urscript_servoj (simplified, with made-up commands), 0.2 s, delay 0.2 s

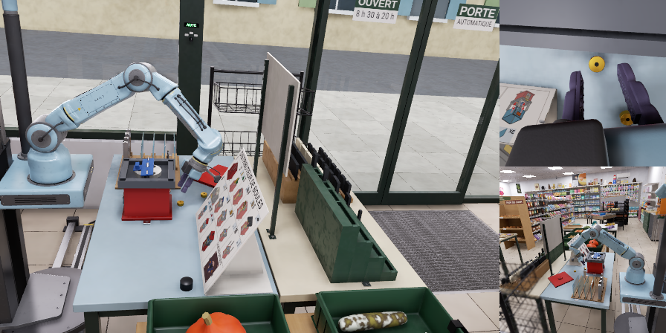R joints 7 51 -15 85 -27 83 126, 542 -184 879, -46 -11 -88, -23 97 -1, 36. Torso joints 501. Base. Camera 433 -1578 1625, 22 88 -42, 98 -20 9
servoj([0.1179, 0.8820, -0.2643, 1.4772, -0.4763, 1.4455, 2.1962])
rq_move(127)
set_torso([0.501])
set_base([0.000, 0.000, 0.0000])

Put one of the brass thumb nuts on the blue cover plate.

servoj([0.1203, 0.9389, -0.2603, 1.4849, -0.4348, 1.3623, 2.2314])
set_base([0.000, 0.000, -0.0001])
